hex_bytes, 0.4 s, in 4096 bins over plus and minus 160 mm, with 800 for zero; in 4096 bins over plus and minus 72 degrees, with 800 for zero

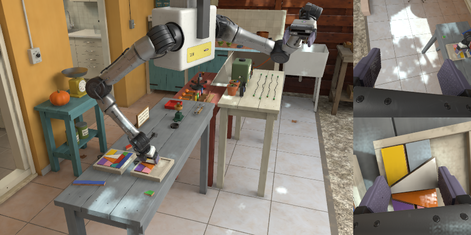R -155 887 1410, 18 87 46, 93 0 -37, 79. L 510 259 1338, -50 57 -65, -78 1 62, 94. Base. Camera 1801, 0 42 91, 100 1 0

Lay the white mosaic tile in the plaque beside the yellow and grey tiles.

7CF7CC847800800800014800800800800800800000800800800
